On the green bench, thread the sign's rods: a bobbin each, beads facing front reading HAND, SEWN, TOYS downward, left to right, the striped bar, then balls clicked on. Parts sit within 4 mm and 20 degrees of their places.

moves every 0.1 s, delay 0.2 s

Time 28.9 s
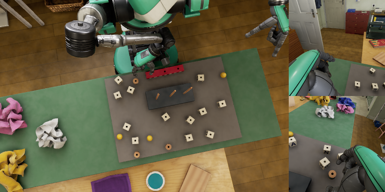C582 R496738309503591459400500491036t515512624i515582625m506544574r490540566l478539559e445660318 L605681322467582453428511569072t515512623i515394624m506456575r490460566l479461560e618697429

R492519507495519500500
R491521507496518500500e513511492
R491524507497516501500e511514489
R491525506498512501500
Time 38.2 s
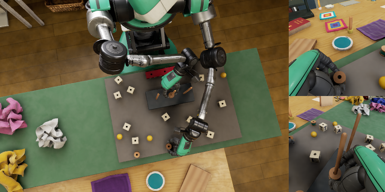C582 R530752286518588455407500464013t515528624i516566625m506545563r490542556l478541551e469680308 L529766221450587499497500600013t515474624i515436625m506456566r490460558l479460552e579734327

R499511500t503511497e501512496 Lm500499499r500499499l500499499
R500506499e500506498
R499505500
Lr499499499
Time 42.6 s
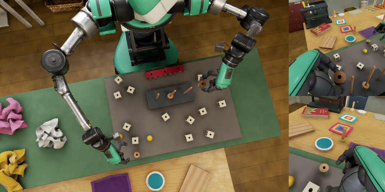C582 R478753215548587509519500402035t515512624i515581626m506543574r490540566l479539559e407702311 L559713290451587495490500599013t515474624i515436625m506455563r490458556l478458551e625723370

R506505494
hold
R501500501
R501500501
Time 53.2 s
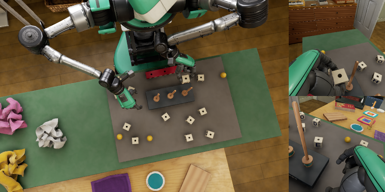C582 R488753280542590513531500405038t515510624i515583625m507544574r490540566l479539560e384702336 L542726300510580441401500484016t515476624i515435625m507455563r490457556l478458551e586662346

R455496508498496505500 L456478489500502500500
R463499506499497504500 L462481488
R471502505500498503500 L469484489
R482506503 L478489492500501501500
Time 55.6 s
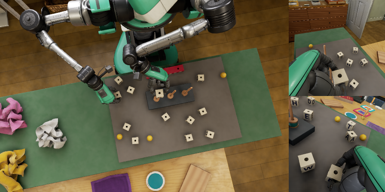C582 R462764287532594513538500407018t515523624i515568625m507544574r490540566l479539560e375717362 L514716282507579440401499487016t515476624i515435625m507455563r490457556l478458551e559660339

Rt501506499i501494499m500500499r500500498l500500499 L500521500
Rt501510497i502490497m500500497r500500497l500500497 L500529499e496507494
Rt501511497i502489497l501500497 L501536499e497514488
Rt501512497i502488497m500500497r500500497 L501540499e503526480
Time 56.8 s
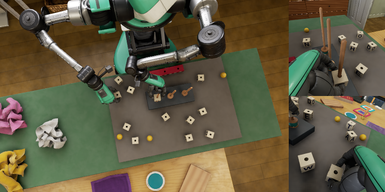C582 R462764287532594512537500407015t515525624i515566625m507544566r491540559l479540553e375716361 L514749282507579440401499487016t514476624i515435625m507455563r490457556l478458551e560682325

Rm500501498r499501499l500501499 L500506499e500503499
hold
Lt503488498
Rr500501499
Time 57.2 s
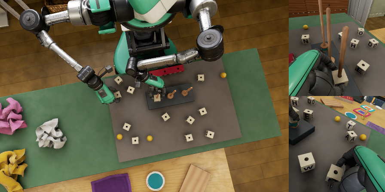C582 R462764287532594513538500407015t515525624i515566625m507544563r490541557l479541552e375717361 L514753282507579439401499487016t514476624i515435625m507455563r490457556l478458551e560687323

hold
Lt502491498i501508498
Lt500497499i500503499
L500501498t500501500i500499500
Lt500501500i500499500
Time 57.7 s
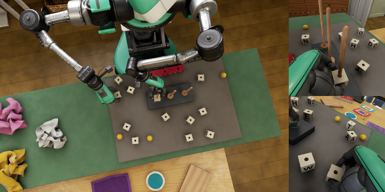C582 R462764287532594513538500407016t515525624i515566625m507545562r490542556l478542551e375717361 L514753282507579440401499487016t515476624i515434625m507455563r490457556l478458551e560687323

Lt500502500i500498500
Lt500502500i500498500
Lt500506500i500493500m500501502r500501501l500501501
Lt500511500i500488500m500501505r500502504
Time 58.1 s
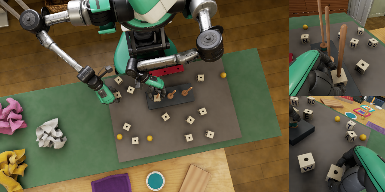C582 R462764287532594513538500407016t515525624i515566625m507545562r490542556l478542551e375717361 L514754282507579440401499487020t515478624i515432625m507455563r490457556l478458551e560687323

L500499501t500511500i500487500m500502507l501502505
L500496505t500506500m500501507r500501507l501501504
L500491510m500500506
L499482517r500500504l500500502e500482507
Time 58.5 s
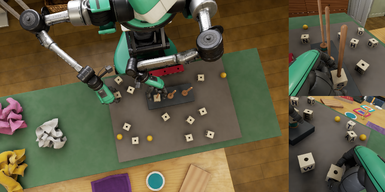C582 R462764287532594513538500407016t515525624i515566625m507545562r490542556l478542551e375717361 L514754282507579440401499487036t515489624i515419625m507457569r490459560l478460554e560687323

R500498500 L498472521500501500500r500500502e498471512
R501493500 L498459519501504500500r500500502l500500502e502456521
R503485499 L499450515501508500500l500500502e506448530
R508475496500501500500 L501445509501513500500e516454532
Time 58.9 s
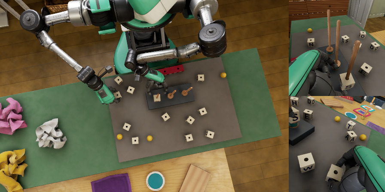C582 R462764287532594513537500407016t515525624i515566625m507545562r490542556l478542551e375717361 L513745288506579439401499488038t515490624i515417625m507456574r490459565l478460557e560680326

R513469492500504501500 L503447504502517500500l500500502e527470527
R519465487500509500500 L507450497502519499500
R523466485500515500500 L511457490501519499500
R523470487500518500500 L516468483501518499500
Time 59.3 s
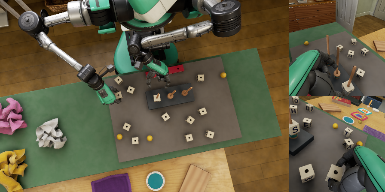C582 R465756285532594512535500406016t515525624i515566625m507545562r490542556l478542551e376714357 L513726292497580441400499504038t515490624i515417625m507456574r490459566l478460559e566663337

R522474489500519500500 L520479477501517500500
R520477491500519500500 L525492470501518499500
R520478493500519500500 L529503466501519499500e544522507
R521478495500519499500 L531511465501520499500
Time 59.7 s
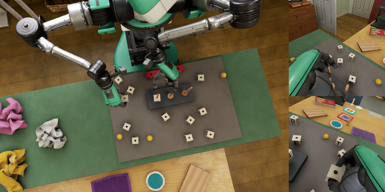C582 R475742279534594503510500401016t515525624i515566625m507545562r490542556l478542551e380705344 L519712284481582446405499532038t515490624i515417625m507456574r490459566l478460560e581661344

R521478496500520499500 L530517466501520499500
R521478498500520500500 L529520466501520499500
R521478499500519500500e531466475 L528522466501520499500
R522478500500519500500 L528523467500520499500
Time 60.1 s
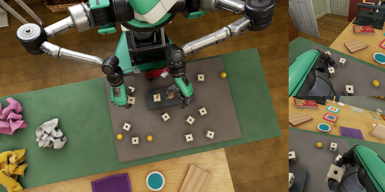C582 R482735276534594495486500401016t515525624i515566625m507545562r490542556l478542551e388694332 L529716272470583454416500554038t515490624i515417625m507456574r490459566l478460560e598671347

R522478501501519500500 L527524467500520499500
R522479503501519500500 L527525467500520499500
R522479503500519500500 L527525467500520498500
R523479504500519500500 L526527468500520498500
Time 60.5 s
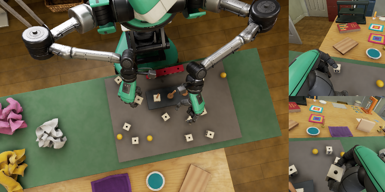C582 R492725276531594485457500410016t515525624i515566625m507545562r490542556l478542551e401681323 L542726258459585467437500578038t515490624i515417625m507456574r490459566l478460560e609682350

R523479505500519500500t500512497r500501499 L525529468501520499500e502517493
R524480506500519500500 L526533467500518499500
R524482507500519500500 L525534467500515499500
R525484509500519499500 L521535472500510499500
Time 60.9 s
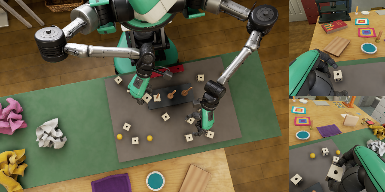C582 R501716277525594477435499424015t515525624i515566625m507545562r490542556l478542551e418670317 L552737245453586480462500592038t515490624i515417625m507456574r490459566l478460560e612690350

R525486511500519499500e545483502 L515531477500506500500
R526489514500519500500e546481508 L508524485
R526492517500519500500e547481512 L503517492
R528495521501518500500e547488511 L501509497
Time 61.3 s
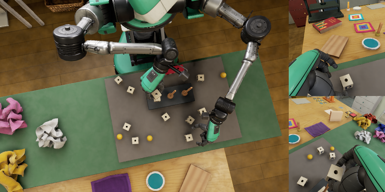C582 R509711280520594472419500442015t514525624i515566625m507545562r490543556l478542551e436663316 L560749236452587487474500597038t515490624i515417625m507456574r490459566l478460560e610699344

R529498523500517500500e545494509 L500503499
R528503524500513500500
R524505522500509500500
R518506518501505499500
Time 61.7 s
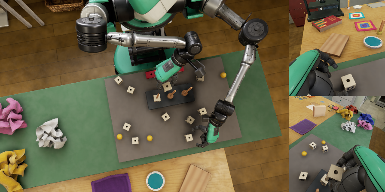C582 R522709289511594467406499467015t514525624i515566625m507545562r490543556l478542551e455658321 L561754233452586487475500597038t515490624i515417625m507456574r490459566l478460560e609702343

R512504513
R505502508
R501501503500500500500
hold
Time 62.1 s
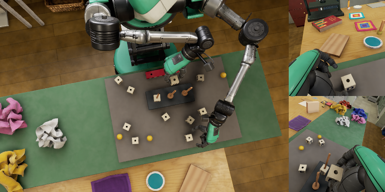C582 R528711295509594467404500474015t514525624i515566625m507545562r490543556l478542551e465659322 L561754233452586487474500597038t515490624i515417625m507456574r490459566l478460560e609701343

hold
R501501494 L498505500t500495500i500505500
R502502488501501500500 L495511500
R503503481501502501500 L492517500t500495500i500505500
R503503478501502501500e507510493 L491518499t500496500i500505500
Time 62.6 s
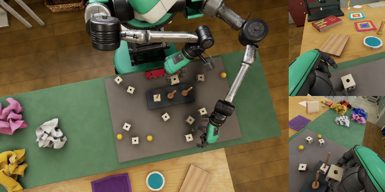C582 R529711296509594467404500474015t514525624i515566625m507545562r490543556l478542551e466659322 L560755233452586487474501597036t515489624i515418625m507456574r490459566l478460560e609701342

R503503480501502501500e506511493 L491517498t500497500i500505500
R502503485 L491515498t500497500i500505500
R501504492 L493511499t500496500i500505500
R500504497 L496506500t500496500i500505500
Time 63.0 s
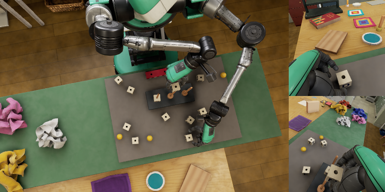C582 R530712288507595468403499476015t514525624i515566625m507545562r490543556l478542551e469663320 L558761233452587487474500597028t515483624i515424625m507456574r490459566l478460560e607704340

R500505500 Lt500496500i500505500
R500506501 Lt500496500i500505500
R500507501e500505495 Lt500496500i500505500
R500507500 Lt500496500i500505500
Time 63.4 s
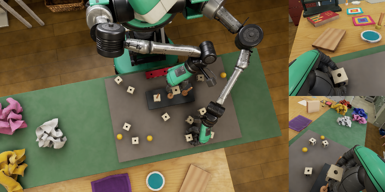C582 R530714285507595469403499477015t514525624i515566625m507545562r490543556l478542551e469664319 L555765233452587487475500597021t515479624i515430625m507456574r490459566l478460560e606705339

R499509500 Lt500498500i500503499
R499510500499500500500e499508494 Lt501493499i501507498m500500498r500500498l501500498
R499513501495500499500e497511491 Lt501489497i502511496m500500497r500500497
R499516501490500497500e496511490 Li502510497m500500497l501500497
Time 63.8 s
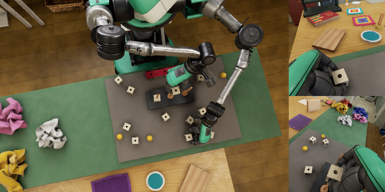C582 R530717285507595468403499477016t514525624i515566625m507545562r490543556l478542551e469666317 L555765233452587487474501597017t515477625i515434626m507456574r490459566l478460560e606705339

R498516502487501497500e497506494 Lt500488497i501511497m500500497r500500497
R499517502487500497500t503512498 Lm500500497r500500497l500500498
R499518501491500498500 Lt501488498m500500497l500500498
R499517500e501511493 Lm500500497r500500497l500500498
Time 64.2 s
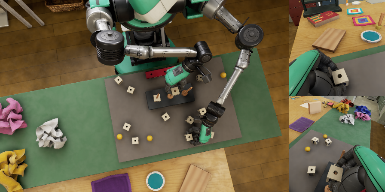C582 R530723286509590458403499477016t514524624i515565625m507545562r490543556l478542551e468669314 L555765233452587487474501597015t515476624i516435625m507456570r490460563l479460557e606705339

R500520500e502518489
R500525499e502521488 Li502512497m500500497r500500497l500499498
R500530499e503526487
R499532499e503528487
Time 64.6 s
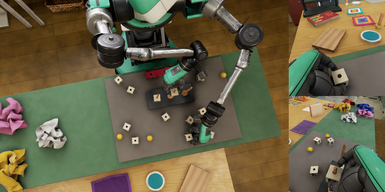C582 R530729286511586451403499477016t515524624i515565625m507545562r490543556l478542551e468673312 L555765233452587487474501597015t515476624i515434625m507456567r490460560l479460554e606705339

R499531499e502527488 Lm500499498r499499498l500499498
R499527499e503525491
R499525499e502521493
R500521499e503518495 Lr500498499
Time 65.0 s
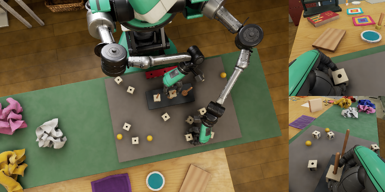C582 R530742286511586451403499477016t515524624i515565625m507545562r490543556l478542551e469684307 L555765233452587487474501597015t515476624i515435625m507456564r490459557l478459552e606705339

R500517499e502515496
R499514499e502512497
R499509499e501508498
R499506499
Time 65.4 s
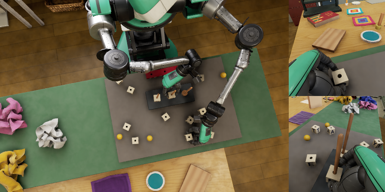C582 R530751286511586451403499477016t515524624i515565625m507545562r490543556l478542551e470691304 L555765233452587487474501597016t515476624i515435625m507455563r490458556l478458551e606705339

hold
hold
hold
hold
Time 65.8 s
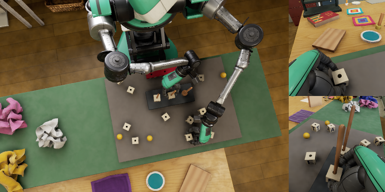C582 R530753286512586451403500477016t515523624i515565625m507545562r490543556l478542551e470694304 L555765233452587487474501597016t515476624i515435625m507455563r490457556l478458551e606705339

hold
L499501499
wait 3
R500502499t500507499i501495499 L500493501
Rt499500500i500499500 L500484503
Rt500499500i500501500 L500473510
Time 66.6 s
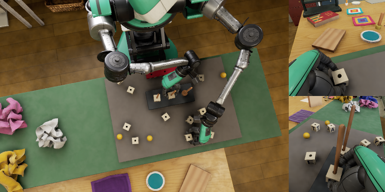C582 R530753286512586451403500477016t515523624i515565625m507545562r490543556l478542551e470694304 L555765233452586487474501597016t515476624i515435625m507455563r490457556l478458551e606705339

Rt500499500i500502500 L501467520500501500500e514482518
Rt500498500i500502500 L503463531e520480527
Rt500498500i500503500 L504463541e523482533
Rt500493499i500510500m500499504r500499504l500498502 L504464546501501500500e523485536
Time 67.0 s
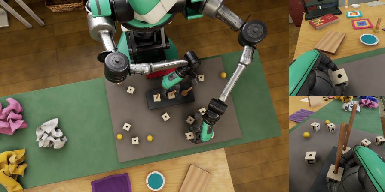C582 R530754285511586451403500477019t515521625i515566625m507545562r490543556l478542551e470694304 L555756236452587487475501597016t515476624i515435625m507455563r490457556l478458551e609701343

R499499501t500489499i500515500m500499506l501497503 L503464547
R498496504t500491500m500500506r500498507l500498505 L503465546
R496492509m499500506r500499504e499491502 L503464546
R492485515t500499500m499500506l500500502e496478505 L504464547500502500500
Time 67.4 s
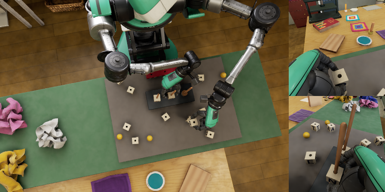C582 R530754286511586451403499477030t515515624i515576625m507544566r490542559l478540553e470694304 L557741253452586487475501597016t515476624i515435625m507455563r490457556l478458551e618694357

R486478516500499500500r500500502l501500502 L504464547
R477470509500496500500e477452513 L504465546
R471466498500492500500i500501500m500500501r500500502e467441520 L503466544501501499500
R468466490500486501500r500500502l500500502e456446521 L502470539
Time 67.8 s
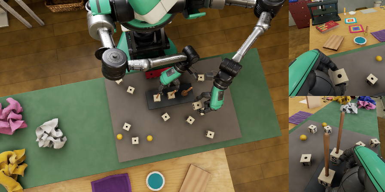C582 R527749290512586451403499476038t515510624i515582625m506544573r490541563l478539557e468687305 L558727272451586487476502597016t515476624i515435625m507455563r490457556l478458551e625694373

R469471487501482501500e448465517 L502476532
R471475487501480500500e444478514 L502482522
R473478489500480500500 L501488515
R474478493500480500500 L500493508
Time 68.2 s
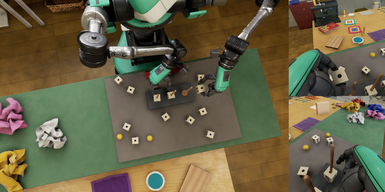C582 R517737289518586453407499463038t515510624i515583625m506544574r490541565l479539559e451667312 L559716286452587487476502597016t515476624i515435625m507455563r490457556l478458551e627696384

R473479495500480501500 L500498504501501500500
R473480496500480501500
R473481497499480500500e440519517
R472481499499480500500e440529518
